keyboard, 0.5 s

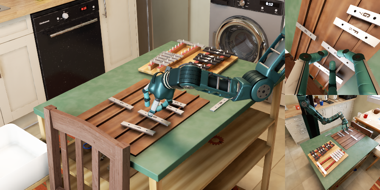R 1 741 1239, -32 90 30, 65 44 -61, 30, tips 0 -23 153, 20 12 153, -20 12 153. Base. Camera 802, -2 48 87, 100 5 0

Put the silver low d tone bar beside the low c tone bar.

> d1 f7
